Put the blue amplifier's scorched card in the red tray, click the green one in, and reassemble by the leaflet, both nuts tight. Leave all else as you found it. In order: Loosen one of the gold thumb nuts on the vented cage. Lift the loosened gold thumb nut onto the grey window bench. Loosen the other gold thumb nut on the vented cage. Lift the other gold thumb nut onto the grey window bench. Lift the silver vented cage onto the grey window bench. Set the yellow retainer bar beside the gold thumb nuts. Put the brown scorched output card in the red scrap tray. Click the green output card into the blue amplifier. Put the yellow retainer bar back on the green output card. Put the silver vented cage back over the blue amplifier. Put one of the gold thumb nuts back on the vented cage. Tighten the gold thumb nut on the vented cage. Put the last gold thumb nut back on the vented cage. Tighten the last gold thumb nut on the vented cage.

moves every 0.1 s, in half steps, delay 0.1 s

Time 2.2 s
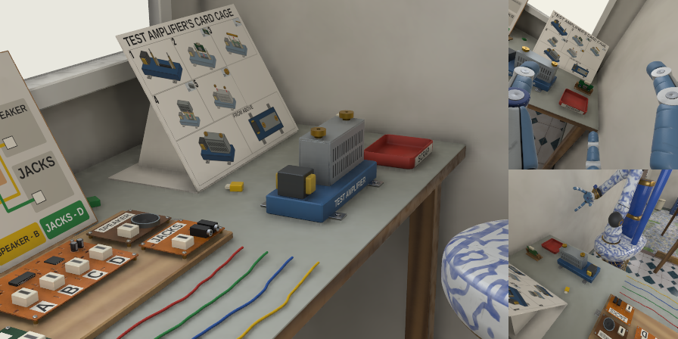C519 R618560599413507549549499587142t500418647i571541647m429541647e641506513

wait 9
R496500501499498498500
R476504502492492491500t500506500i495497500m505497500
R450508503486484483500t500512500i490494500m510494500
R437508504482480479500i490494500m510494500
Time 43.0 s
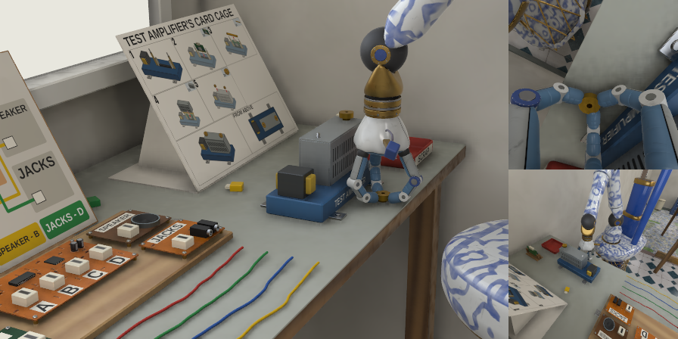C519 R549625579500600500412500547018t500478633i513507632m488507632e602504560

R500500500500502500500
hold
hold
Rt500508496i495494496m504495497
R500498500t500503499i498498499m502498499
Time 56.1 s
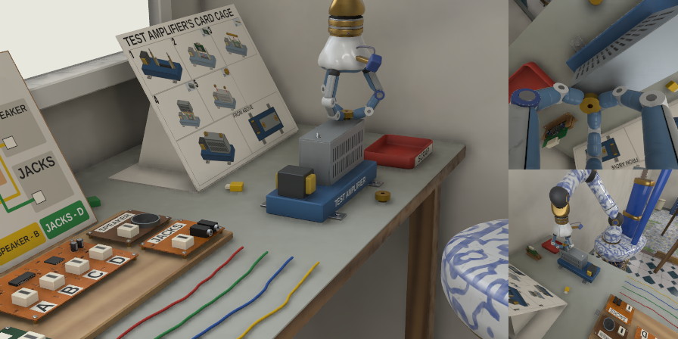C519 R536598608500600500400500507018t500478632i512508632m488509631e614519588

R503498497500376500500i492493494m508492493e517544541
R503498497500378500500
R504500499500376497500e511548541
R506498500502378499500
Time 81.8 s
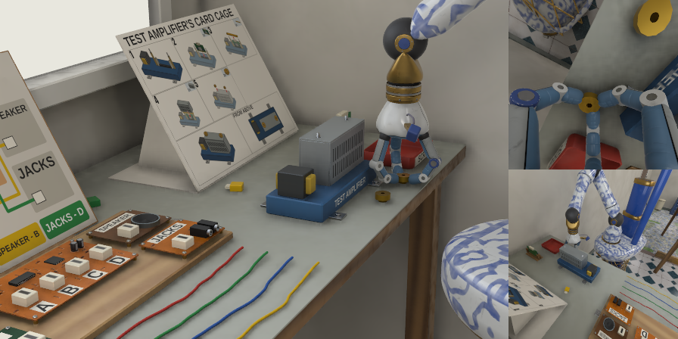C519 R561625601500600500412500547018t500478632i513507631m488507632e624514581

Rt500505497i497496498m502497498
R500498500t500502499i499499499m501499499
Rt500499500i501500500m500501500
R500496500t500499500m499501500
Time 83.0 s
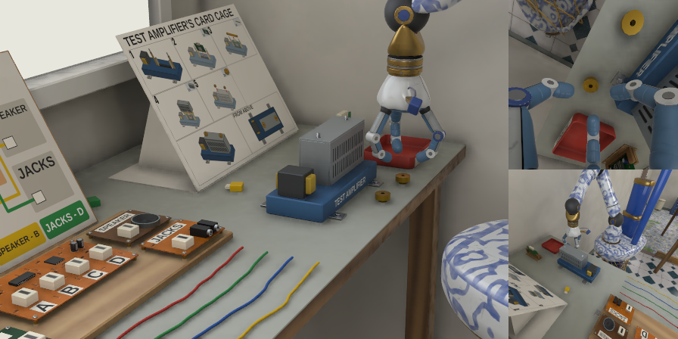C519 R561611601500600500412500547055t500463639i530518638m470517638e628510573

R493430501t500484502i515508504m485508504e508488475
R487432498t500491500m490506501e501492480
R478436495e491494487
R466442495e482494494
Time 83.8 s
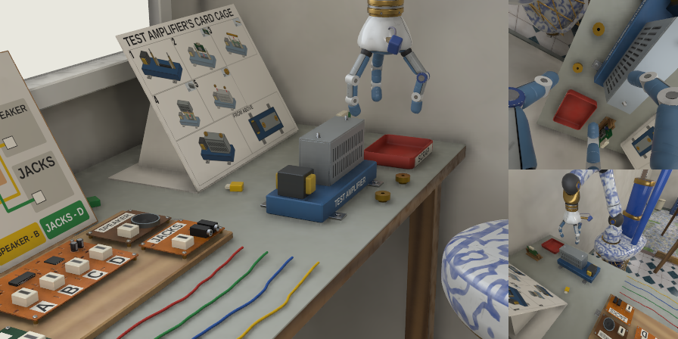C519 R550588599500600500412500547100t500442646i550529647m450529647e623507568

R428500490e450514530
R431502491e450516530
R440514491e454518529
R448526492e461518528
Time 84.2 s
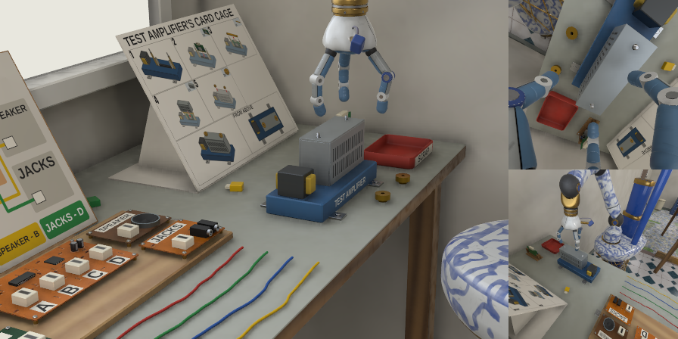C519 R536588597501600499412501547100t500442646i550529647m450529647e612510574

R466534495
R485538497
R497534500
R500528500
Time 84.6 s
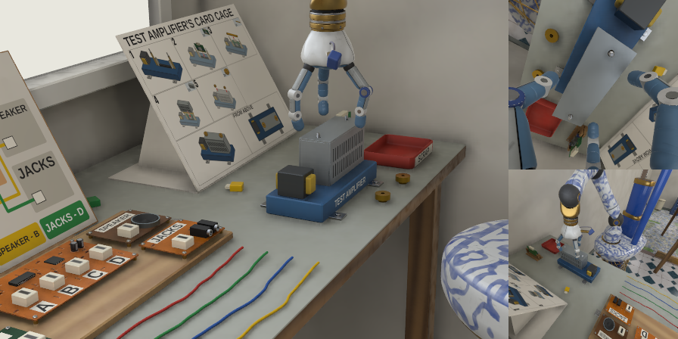C519 R528594596501600500412501547100t500442646i550529647m450529647e605513579

R500520500
R500516500
R500512500
R500508500
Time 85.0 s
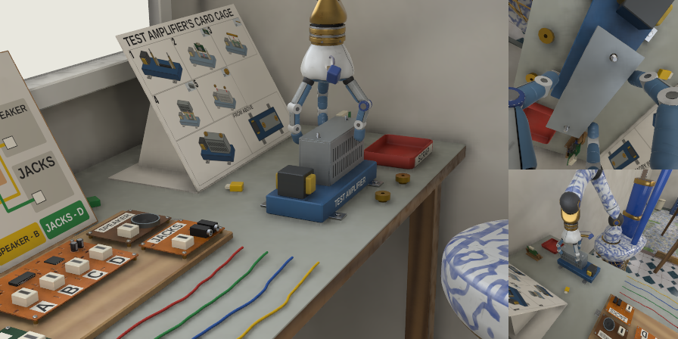C519 R528599596500600500412500547100t500442646i550529647m450529647e605514580

R500504500
hold
hold
Rt500512500i493496500m508495500
Rt500511500i492496500
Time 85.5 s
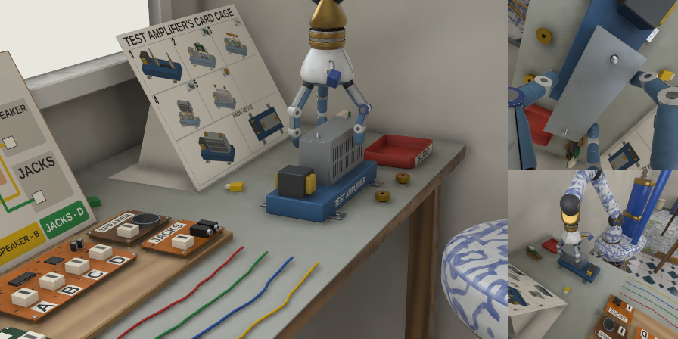C519 R528600596500600500412500547100t500442646i550529647m450529647e605514581

Rt500510501i492496500m508495500
Rt500508501i493496500m506496500
Rt500507501
Rt500509500m504498500
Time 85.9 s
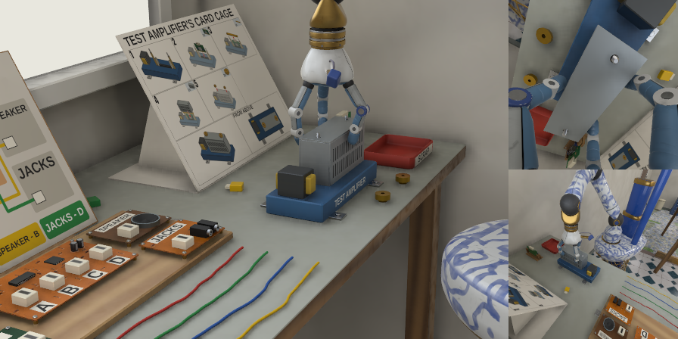C519 R528600596500600500412500547081t500453647i543525647m457524647e605514581

Rt500511499i496497499m506497500
Rt500512498i496496499m507495499
Ri496494499m506494499
Ri496492499m505492499
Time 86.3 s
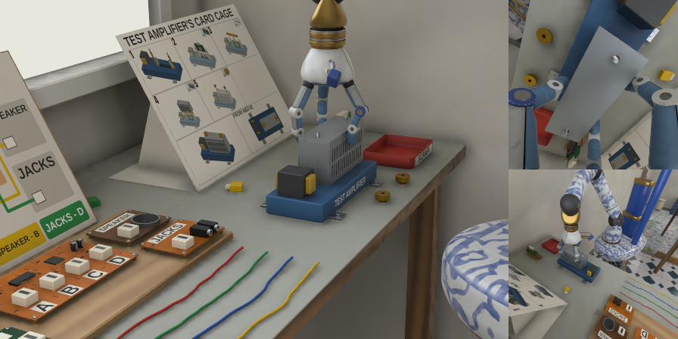C519 R528600596500600500412500547074t500457648i539525647m462525647e605514581

Ri496491499m504491499
Ri496490499
R500498500
R501488502
R501472502
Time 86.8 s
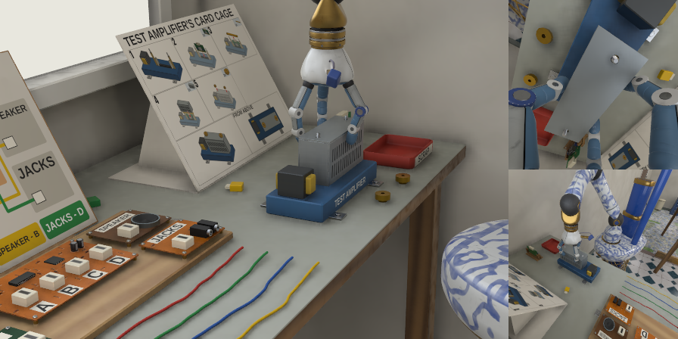C519 R528600596500600500412500547074t500456648i539524647m462524647e605514581

R500448500
R499426498e508488482
R499408498500502500500e509486479
R499400496500508500500e503482473
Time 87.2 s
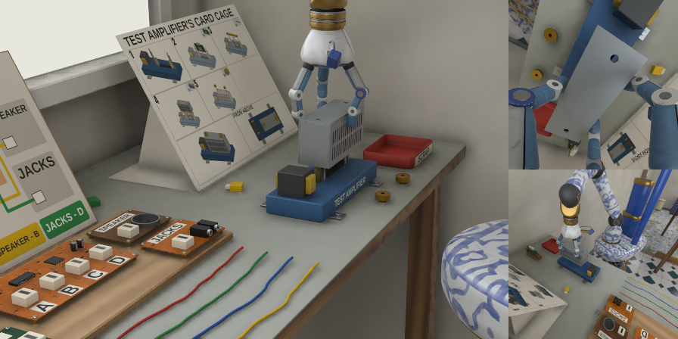C519 R528590596500600500412500547073t500456648i540523647m462524647e606512578

R491412468500528500500e492476457
R482438436500548500500e484472445
R475466410500558500500
R474488399500560500500
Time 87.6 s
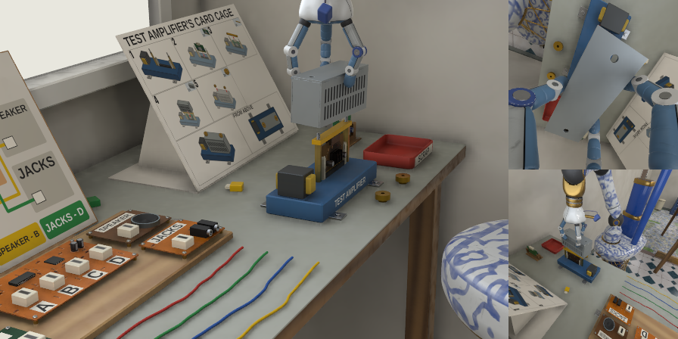C519 R526573590499600500422499563073t500456648i540523647m462523647e605507569

R471498396499560498500
R470500394497562500500
R470500394498562501500
R471504396498560501500
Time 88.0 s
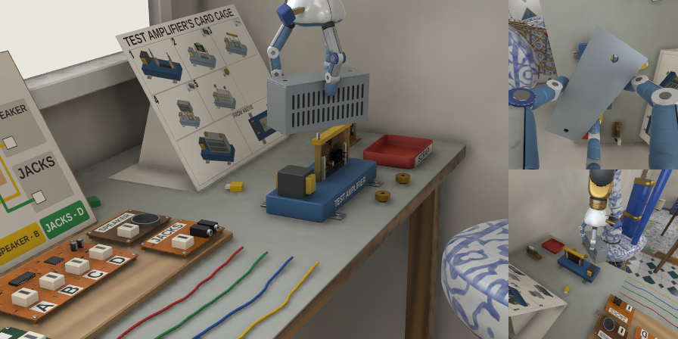C519 R521572571500600500452500588073t500456648i540523647m462523647e601503556

R473526404498560501500e476502484
R477552422498560501500e475506495
R487578451498556501500e474508504
R493596474498546501500e474508512
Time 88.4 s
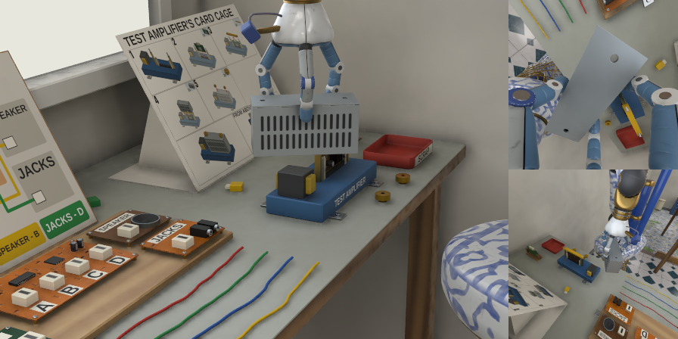C519 R515577548501600500500500600073t500456648i540523647m462523647e595503552

R499604493498528501500e473512523
R500596500e473516526
R501578502e476516524
R500558500
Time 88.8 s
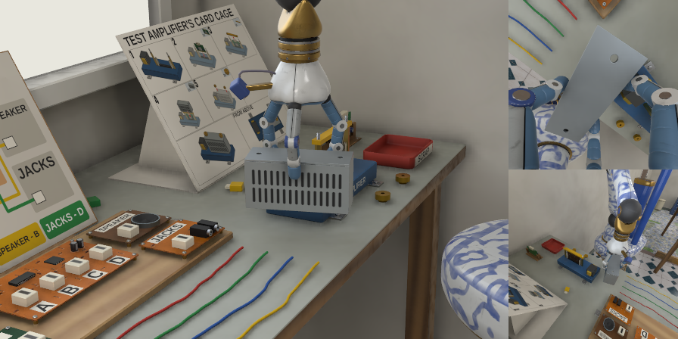C519 R514598545501600500522500597073t500456648i540523647m462523647e589506556

R500538500
R501526502
R501518502
R500510500
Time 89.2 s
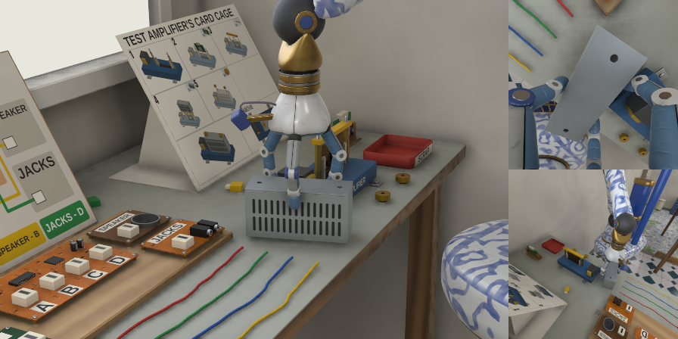C519 R514607545501600500522500598073t500456648i540523647m462523647e585508559

R500504500
hold
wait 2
Rt500487500i508505500m492505500
Rt500488500
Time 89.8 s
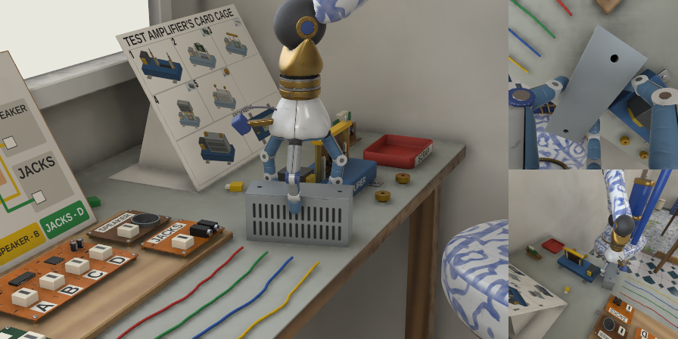C519 R514609545500600500522500598073t500456648i540523647m462523646e585508559

Rt500488500
Rt500490499i507504500m492504500
Rt500496499i503502500m495502500
R500500500t500500499i501500500m497500500
